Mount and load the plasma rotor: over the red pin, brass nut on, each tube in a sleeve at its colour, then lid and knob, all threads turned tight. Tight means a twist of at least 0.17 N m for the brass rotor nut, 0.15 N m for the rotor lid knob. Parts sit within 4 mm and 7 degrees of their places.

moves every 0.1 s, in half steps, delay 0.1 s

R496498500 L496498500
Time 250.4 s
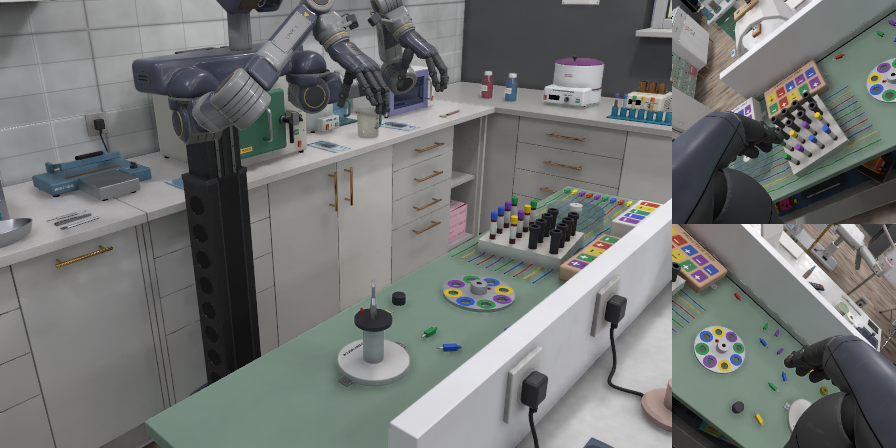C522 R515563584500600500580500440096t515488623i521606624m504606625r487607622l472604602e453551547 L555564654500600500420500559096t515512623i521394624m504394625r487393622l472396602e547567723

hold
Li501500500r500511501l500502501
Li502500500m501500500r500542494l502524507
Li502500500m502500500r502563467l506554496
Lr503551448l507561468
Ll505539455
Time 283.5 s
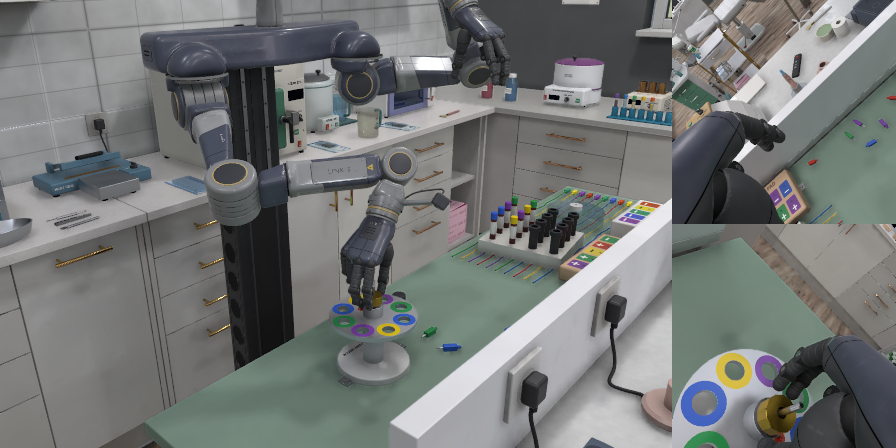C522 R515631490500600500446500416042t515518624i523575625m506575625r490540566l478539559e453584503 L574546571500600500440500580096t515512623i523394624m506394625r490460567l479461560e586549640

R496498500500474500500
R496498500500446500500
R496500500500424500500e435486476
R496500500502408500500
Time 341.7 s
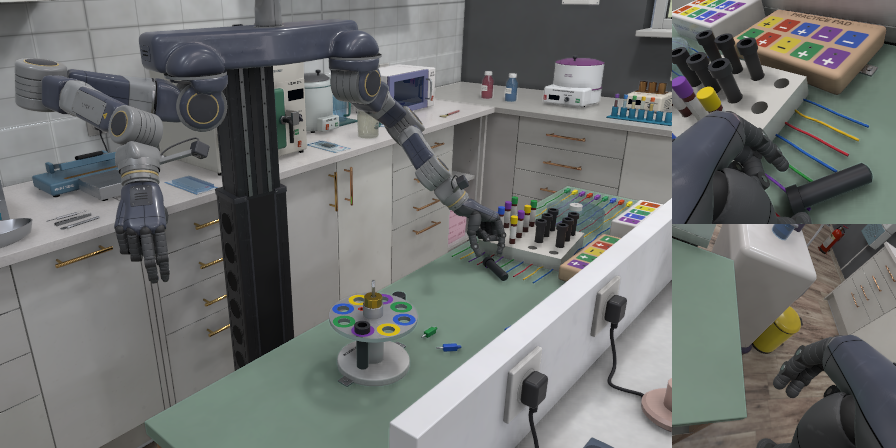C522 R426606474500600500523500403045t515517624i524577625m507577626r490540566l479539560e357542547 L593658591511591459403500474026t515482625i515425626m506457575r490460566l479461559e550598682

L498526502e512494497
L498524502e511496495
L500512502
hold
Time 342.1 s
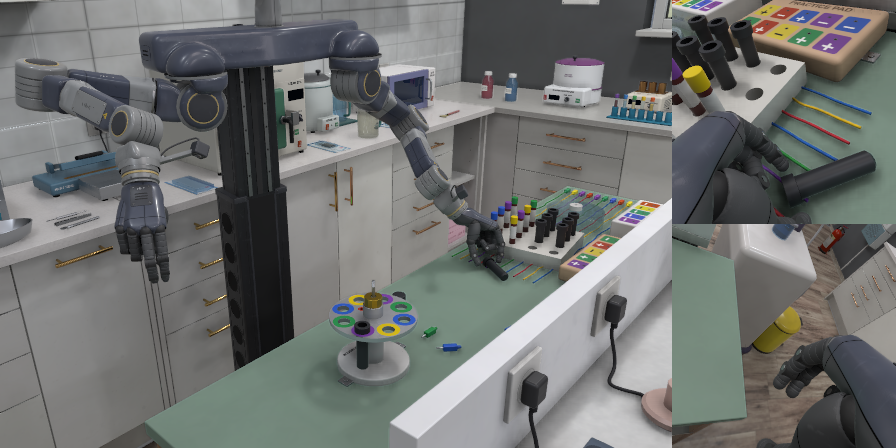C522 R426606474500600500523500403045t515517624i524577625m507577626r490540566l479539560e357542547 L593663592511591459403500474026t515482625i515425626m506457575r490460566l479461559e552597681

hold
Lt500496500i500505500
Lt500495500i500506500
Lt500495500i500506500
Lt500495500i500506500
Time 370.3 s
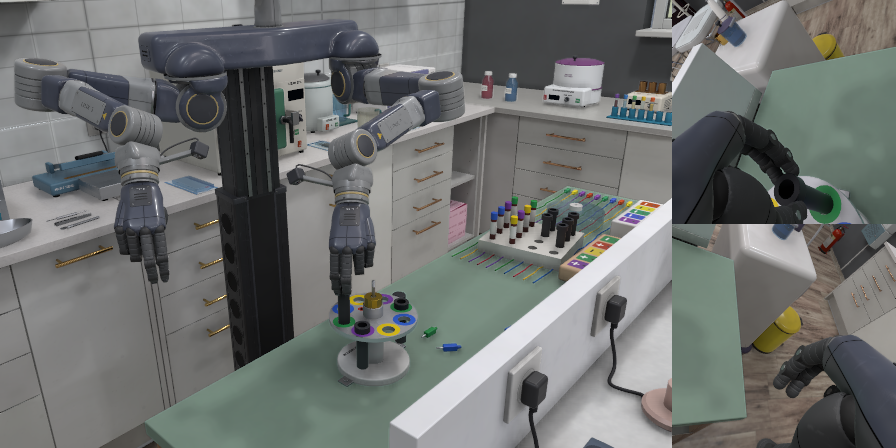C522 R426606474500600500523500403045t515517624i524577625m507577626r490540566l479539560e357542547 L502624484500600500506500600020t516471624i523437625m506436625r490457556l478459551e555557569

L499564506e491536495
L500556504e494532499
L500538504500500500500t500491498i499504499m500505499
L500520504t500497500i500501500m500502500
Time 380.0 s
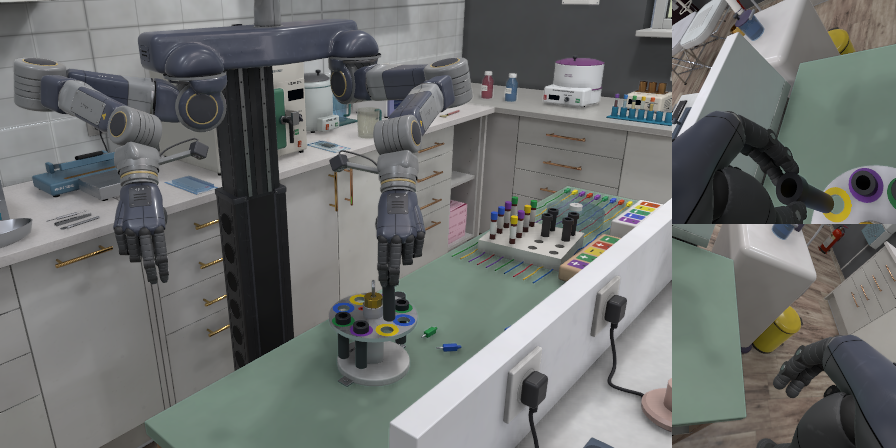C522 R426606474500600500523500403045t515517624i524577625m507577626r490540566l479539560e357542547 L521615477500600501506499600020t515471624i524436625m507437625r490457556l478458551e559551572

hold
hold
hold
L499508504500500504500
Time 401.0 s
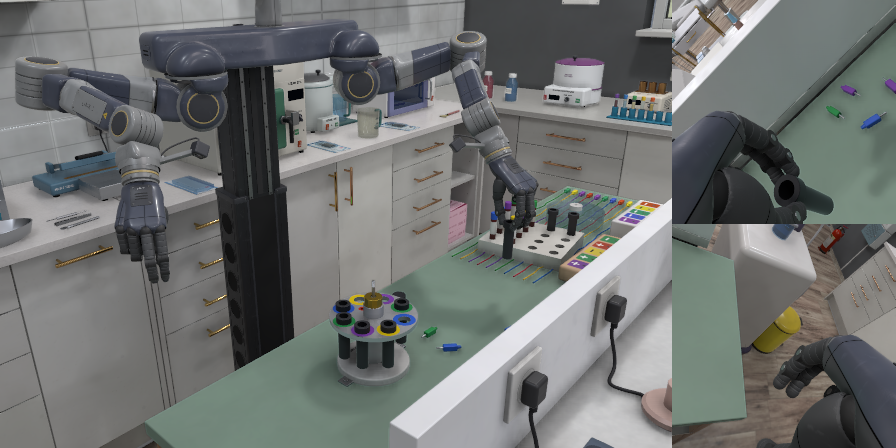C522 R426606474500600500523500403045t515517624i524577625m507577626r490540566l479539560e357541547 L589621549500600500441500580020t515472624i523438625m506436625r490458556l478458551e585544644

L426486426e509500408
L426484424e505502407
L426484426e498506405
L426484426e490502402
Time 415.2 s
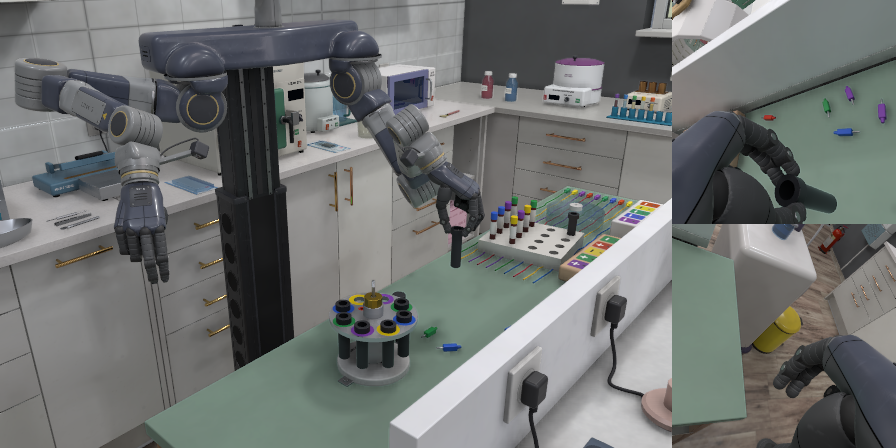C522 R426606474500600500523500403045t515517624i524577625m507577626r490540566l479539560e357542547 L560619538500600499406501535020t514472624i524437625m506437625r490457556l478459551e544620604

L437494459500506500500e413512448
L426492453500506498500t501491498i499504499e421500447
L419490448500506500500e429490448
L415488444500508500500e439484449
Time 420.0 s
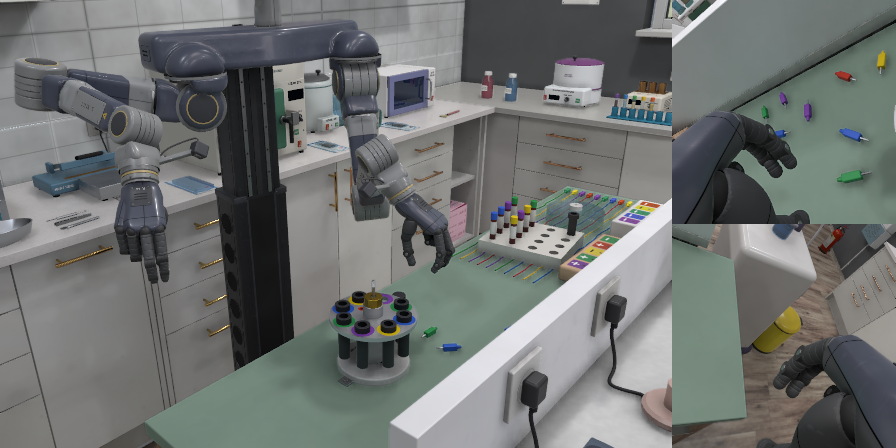C522 R426606474500600500523500403045t515517624i524577625m507577626r490540566l479539560e357542547 L548632529500600500412500548037t515479624i524428626m506427625r490460566l479461559e520627606

L590502563
L589500566
L587500566
L587502566
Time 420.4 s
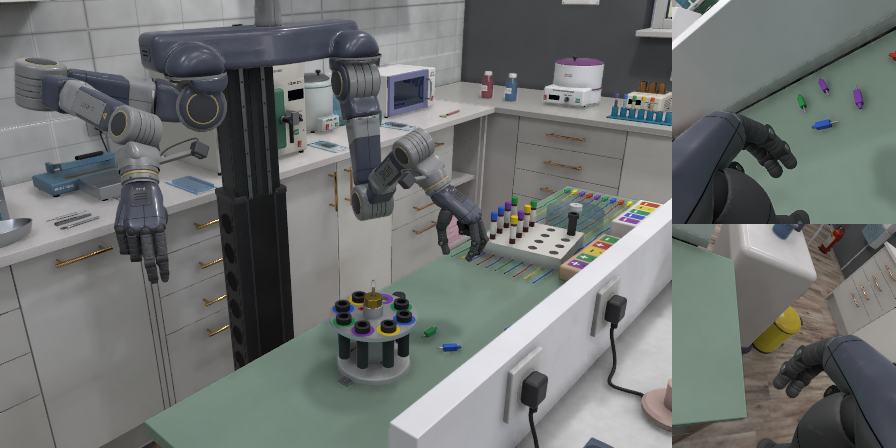C522 R426606474500600500523500403045t515517624i524577625m507577626r490540566l479539560e357542547 L568632543500600500412500548037t515479624i524428626m506427625r490460566l479461560e522629613

L587502568
L587500570
L585500570
L583502570
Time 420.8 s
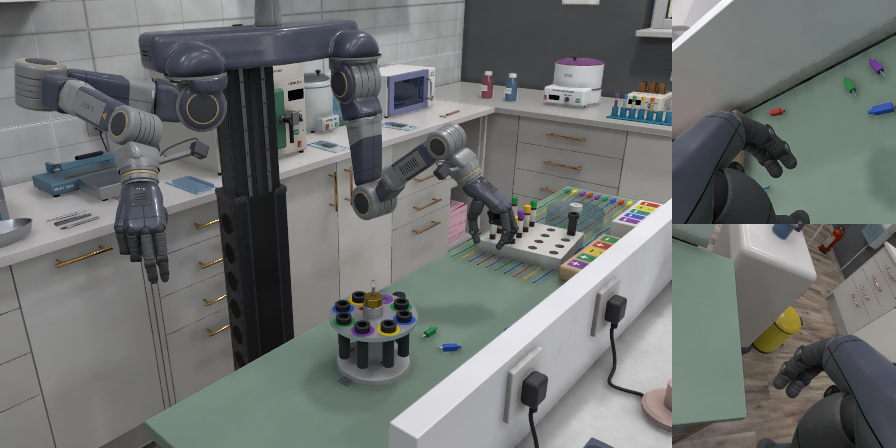C522 R426606474500600500523500403045t515517624i524577625m507577626r490540566l479539560e357542547 L587633558500600500412500548037t515479624i524428626m506427625r490460566l479461560e524630616

L583502572
L583500572
L581500573
L580502575
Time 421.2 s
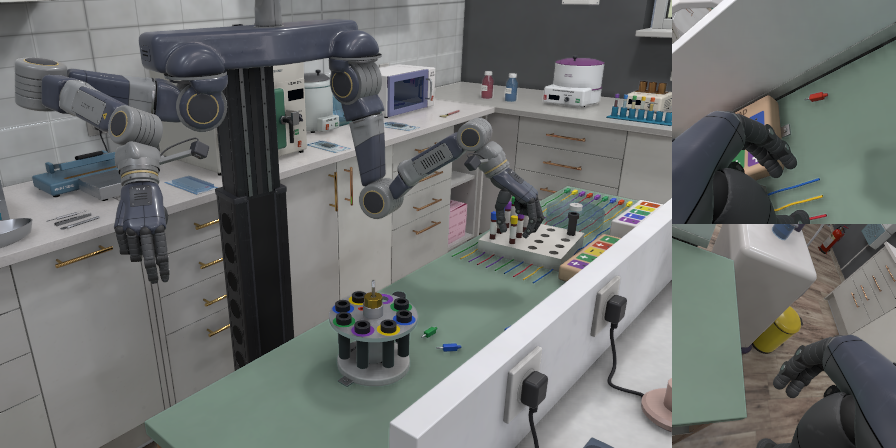C522 R426606474500600500523500403045t515517624i524577625m507577626r490540566l479539560e357542547 L604633572500600500412500548037t515479624i524428626m506427625r490460566l479461560e528629616

L580502575
L580500575
L578500577
L578500577
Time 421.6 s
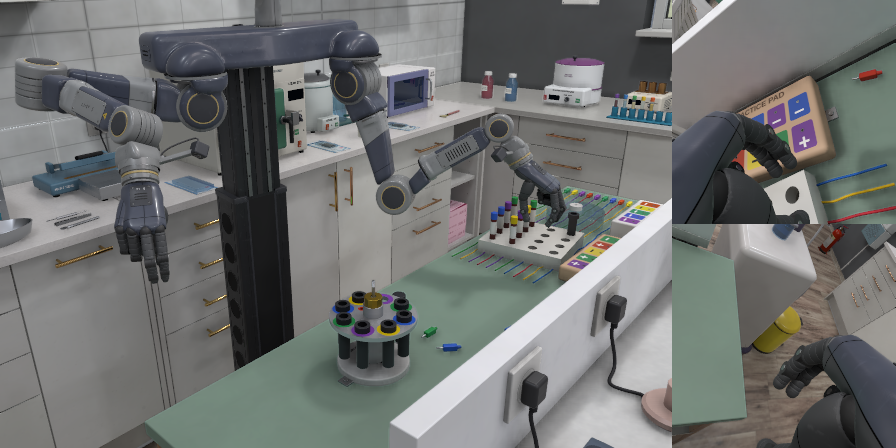C522 R426606474500600500523500403045t515517624i524577625m507577626r490540566l479539560e357542547 L624634590500600500412500548037t515479624i524428626m506427625r490460566l479461560e540625615

L578502577
L576502577
L576500575
L576500573
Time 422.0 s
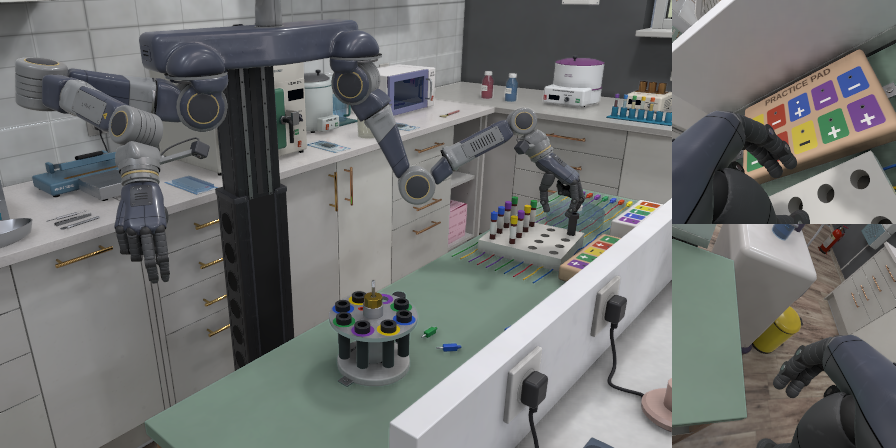C522 R426606474500600500523500403045t515517624i524577625m507577626r490540566l479539560e357542547 L641634607499600499412500548037t515479624i524428626m506427625r490460566l479461560e553619617

L567500568
L555504556
L534516534
L514522518
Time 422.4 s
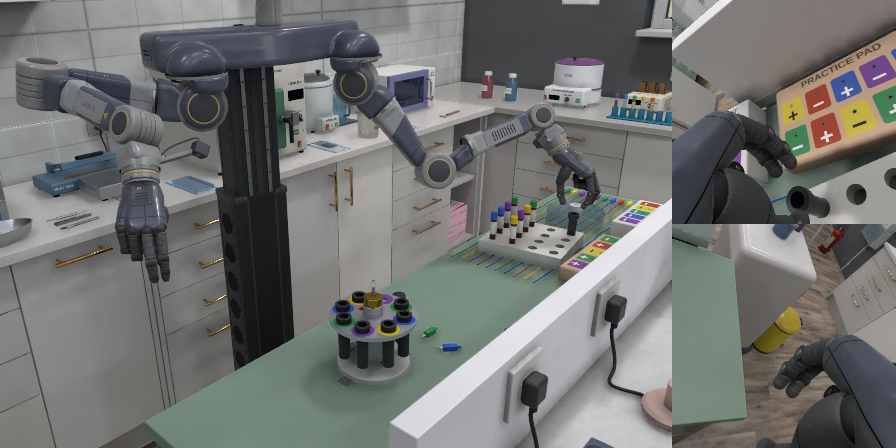C522 R426606474500600500523500403045t515517624i524577625m507577626r490540566l479539560e357542547 L654636619499600499413500548037t515479624i524428626m506427625r490460566l479461560e563612622

L503512508
hold
hold
hold
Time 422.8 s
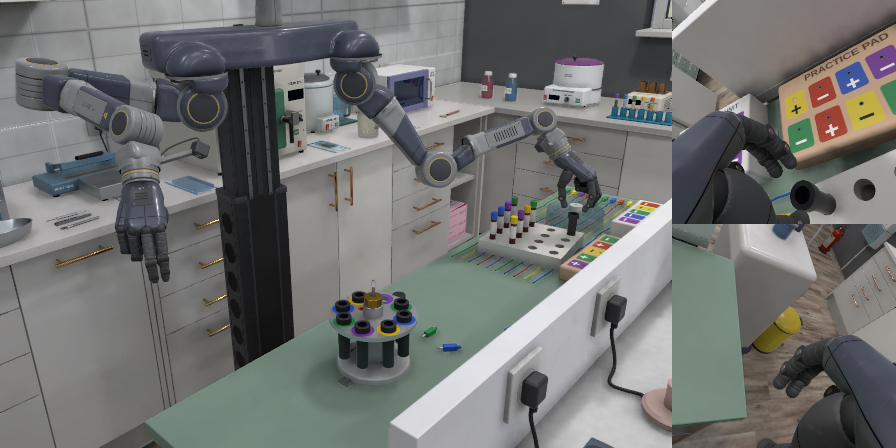C522 R426606474500600500523500403045t515517624i524577625m507577626r490540566l479539560e357542547 L654638620500600500412500548037t515479624i524428626m506427625r490460566l479461560e562612622

hold
hold
L498500500
hold
L498498500
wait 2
L498514502
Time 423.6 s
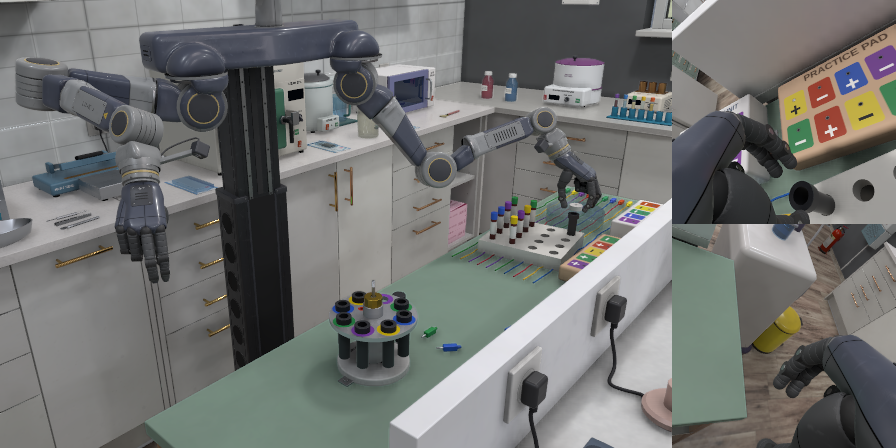C522 R426606474500600500523500403045t515517624i524577625m507577626r490540566l479539560e357542547 L654638619500600500412500548037t515479624i524428626m506427625r490460566l479461560e562612622

L498528502t500495500i500505500m500504500
L498528502i500506500m500505500
L498522502t500495500i500506500m500505500
L498512500t500495500i500506500m500505500
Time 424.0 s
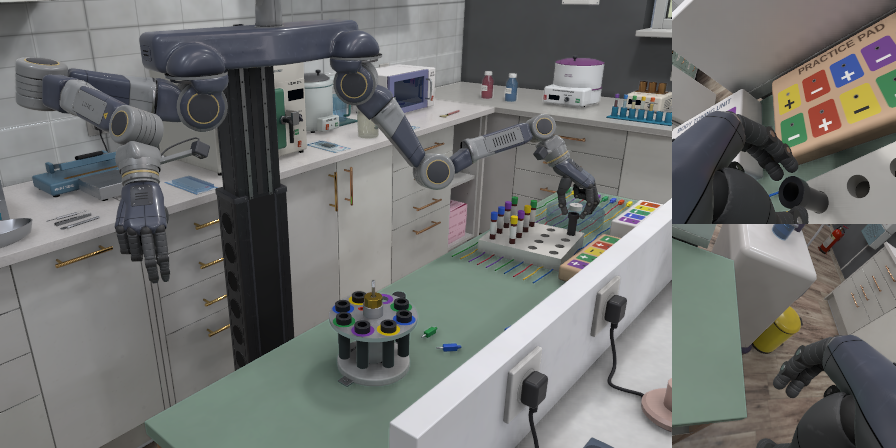C522 R426606474500600500523500403045t515517624i524577625m507577626r490540566l479539560e357542547 L654644619500600500412500548027t515475624i524433626m506432625r490460566l479461560e561614622

Lt500496500i500506500m500505500
Lt500498500i499507500m500505500
Lt500501500i499501499m500505500
L498494502t501497500i499504499m500501500
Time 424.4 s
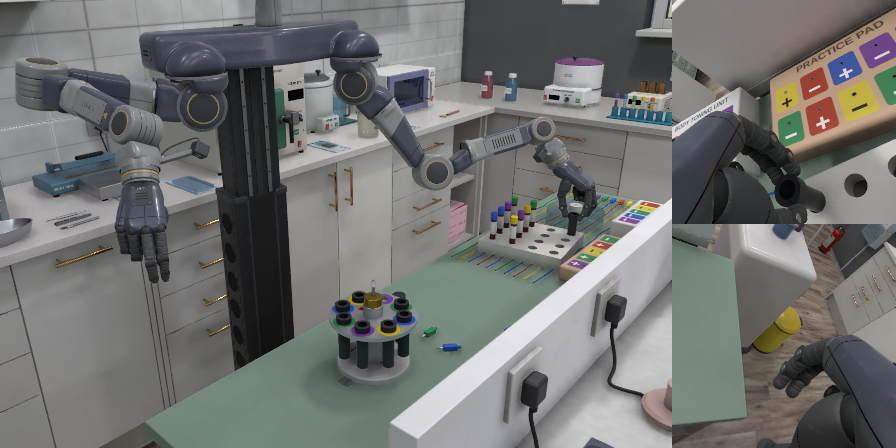C522 R426606474500600500523500403045t515517624i524577625m507577626r490540566l479539560e357542547 L654644619500600500412500548022t514475625i524437626m506437626r490460566l479461560e560614622

L498468502t501491498i499505498m500501499l500500499
L496440499t501486497i499507499m500502499r500500497l501500497
L471440477502508500500i499507498m500504498
L442456453502518500500i499509498r500500497l501499497
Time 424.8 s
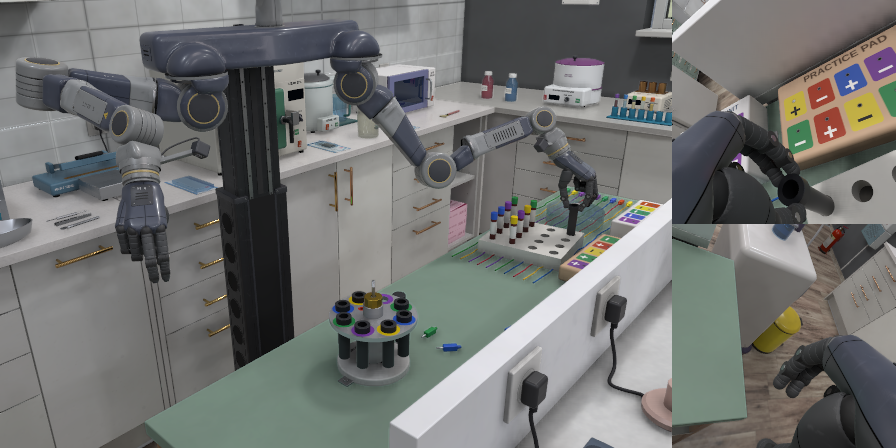C522 R426606474500600500523500403045t515517624i524577625m507577626r490540566l479539560e357542547 L652634617500600500414500550019t514471624i524436626m506438625r490460564l479461557e561613621

L424472439500522502500t502489497i499510497m500504498r500500497l501499497
L419482431498524502500t503488497i498511497m500502499
L419488429498524500500r500500497l500500498
L417488432500526500500r500500497l500500498
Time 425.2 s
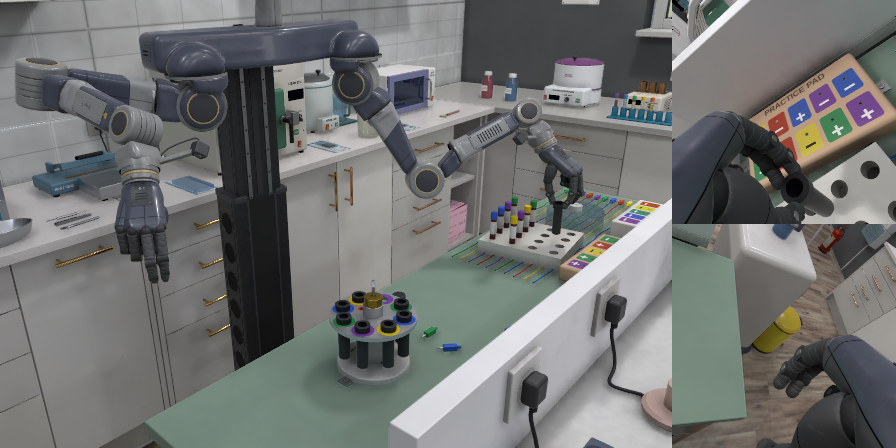C522 R426606474500600500523500403045t515517624i524577625m507577626r490540566l479539560e357542547 L635630602501600500424500565018t513471624i524437626m506440624r490460561l479460554e552619617

L417488432500526502500m500501500l500500498
L417488432498524502500
L417488432498524502500t504488497r500499498l500499498
L419488431500526502500
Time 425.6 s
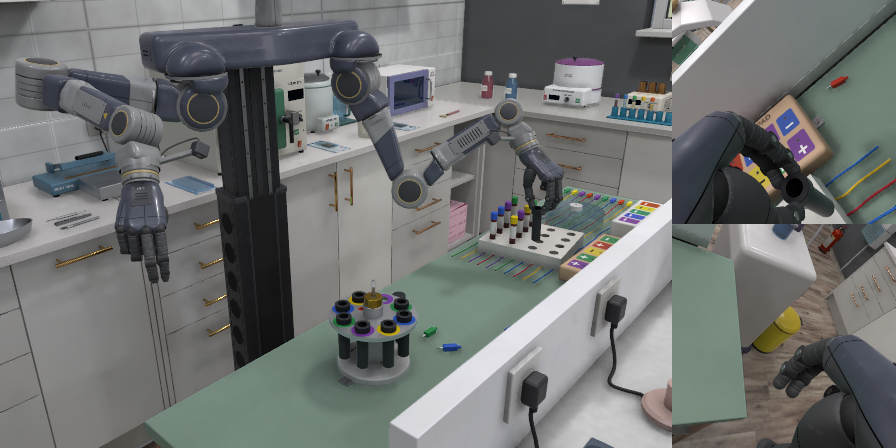C522 R426606474500600500523500403045t515517624i524577625m507577626r490540566l479539560e357542547 L616627587500600500437500578018t514471624i524437627m506440624r490460558l479460552e543623615

L419488431500524502500
L419488431500524500500r499499499l500499499
L419486433498524500500
L419486433498524502500
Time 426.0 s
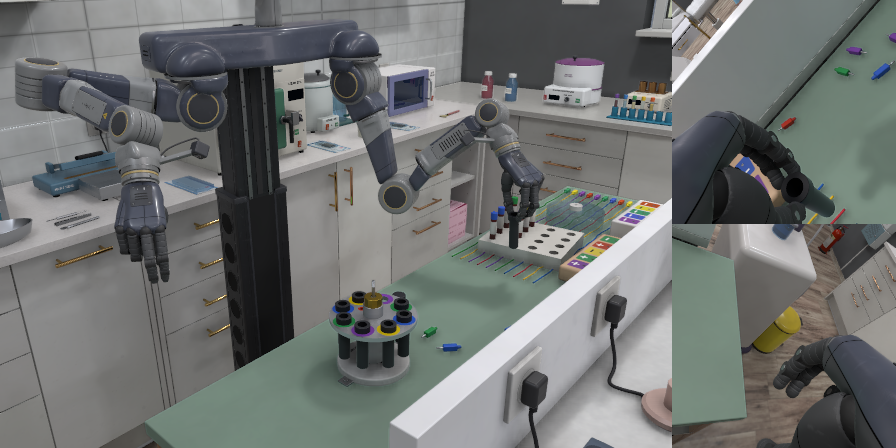C522 R426606474500600500523500403045t515517624i524577625m507577626r490540566l479539560e357542547 L598624571501600500453500588018t514471624i524437627m506440624r490459556l478459551e537626614

L419488433500524502500r500498499
L421488433500524500500
L421486433498524500500
L419488433498524502500
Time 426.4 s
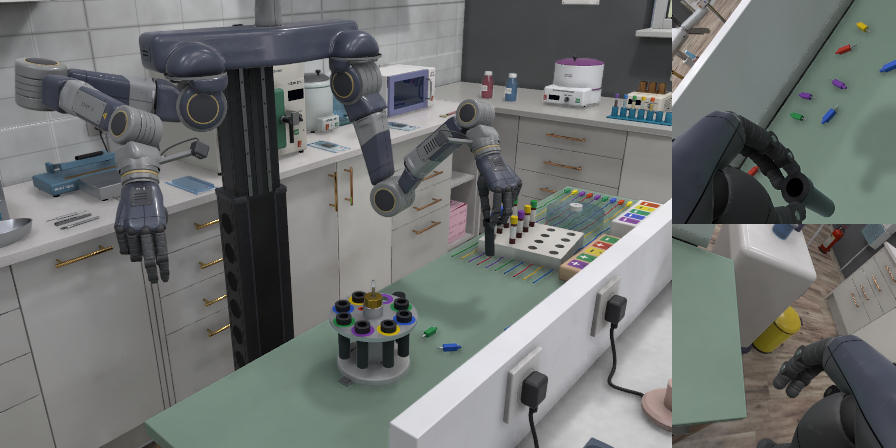C522 R426606474500600500523500403045t515517624i524577625m507577626r490540566l479539560e357542547 L580621555500600500470500596018t514471624i524437627m506440624r490457556l478458551e534626611

L419488433500526502500
L419486433500526500500
L421486433498524500500
L421486433498524500500
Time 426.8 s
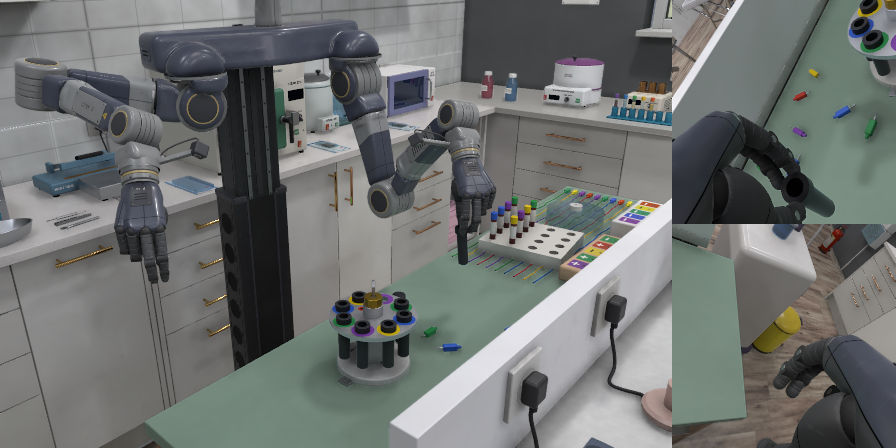C522 R426606474500600500523500403045t515517624i524577625m507577626r490540566l479539560e357542547 L562619540500600500489500599018t514471624i524437627m506440624r490457556l478458551e533625606

L419488433500524500500
L419486433498524502500
L421486433498524502500
L421486433498524500500
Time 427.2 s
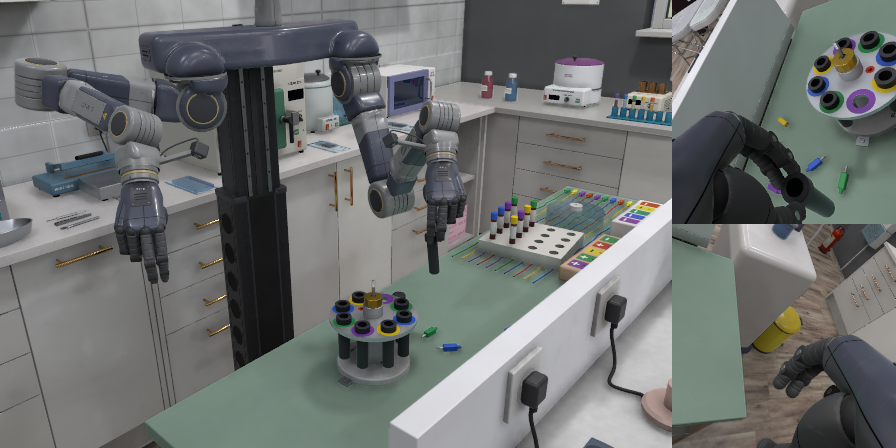C522 R426606474500600500523500403045t515517624i524577625m507577626r490540566l479539560e357542547 L544616524500600501508499600018t514471624i524437627m506440624r490457556l478458551e532621597

L420488435498524500500
L421488435498522500500
L428488440500522500500
L440490451500518500500
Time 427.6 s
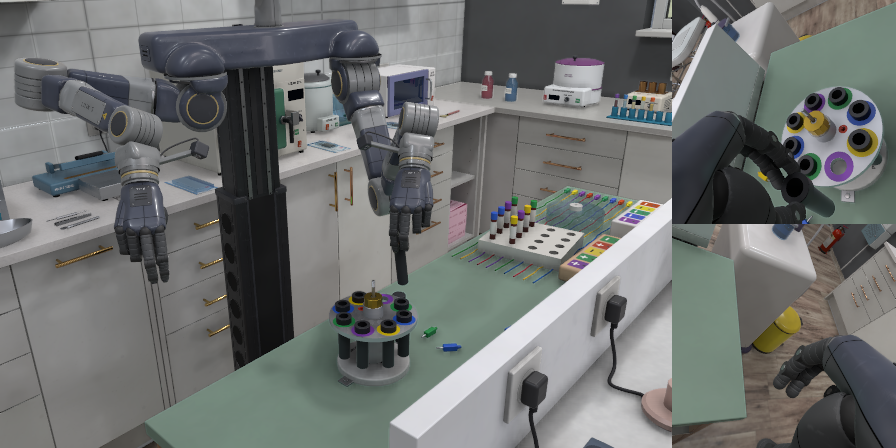C522 R426606474500600500523500403045t515517624i524577625m507577626r490540566l479539560e357542547 L526613509500600501526499597018t514471624i524437627m506440624r490457556l478458551e530615587

L460506469498512500500
L480518486
L494514499498502502500
hold
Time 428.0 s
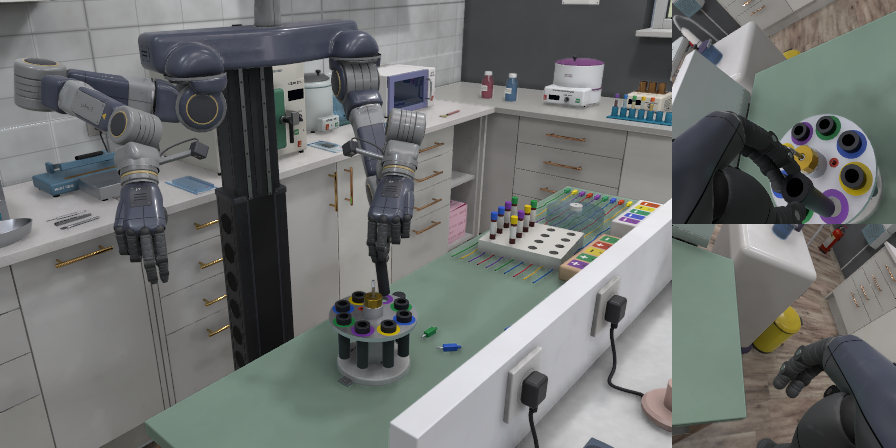C522 R426606474500600500523500403045t515517624i524577625m507577626r490540566l479539560e357542547 L520616504500600500532500595018t514471624i524437627m506440624r490457556l478458551e529615585

hold
hold
hold
hold
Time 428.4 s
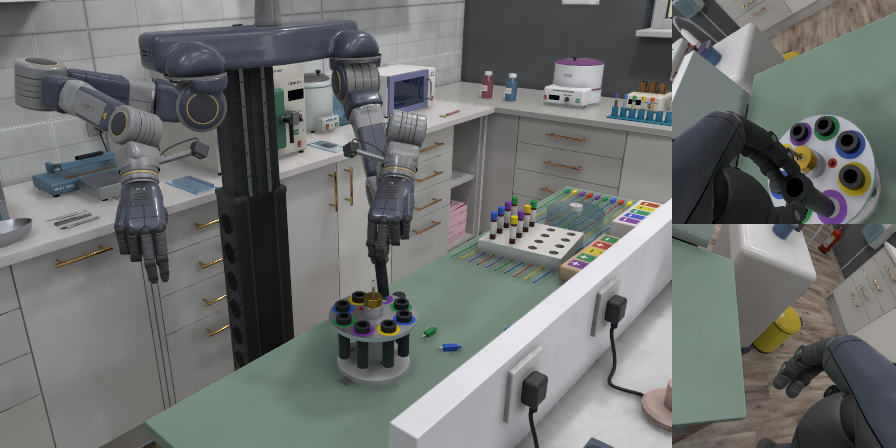C522 R426606474500600500523500403045t515517624i524577625m507577626r490540566l479539560e357542547 L520616504500600500532500595018t514471624i524437627m506440624r490457556l478458551e529615586

Li498512496m500500501
L502498504
hold
hold
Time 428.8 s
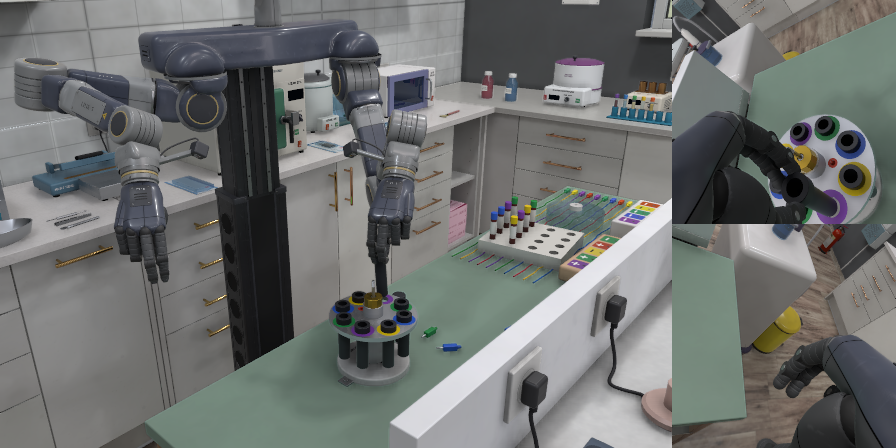C522 R426606474500600500523500403045t515517624i524577625m507577626r490540566l479539560e357542547 L520616504500600500532500595018t514471624i524437626m506440625r490457556l478458551e529615586

hold
L502500504498500502500
L507504505497500506500
L509510505497500506500
L507518505499500506500
